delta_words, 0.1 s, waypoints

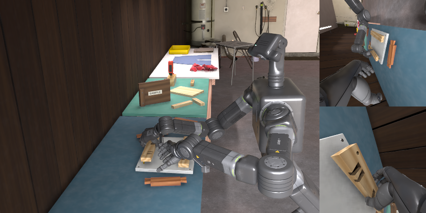R -79 782 1572, 9 81 58, -99 0 16, 46, tips 14 17 124, 21 77 126, 4 78 126, -12 69 122, -27 72 109. L -15 649 1138, -72 67 19, -25 0 -97, 62, tips 15 -8 124, 21 -85 125, 4 -86 126, -12 -85 122, -28 -87 109. Base. Camera 842, -1 34 94, 100 4 0

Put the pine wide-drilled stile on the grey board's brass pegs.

R down 7 away 1 tipaway 1 close 16t501526494i500485497m500490497r500500500l500500500 L right 0 tipaway 0 close 1t500500500i500499500m500499500r500500500l500500500 B500500500
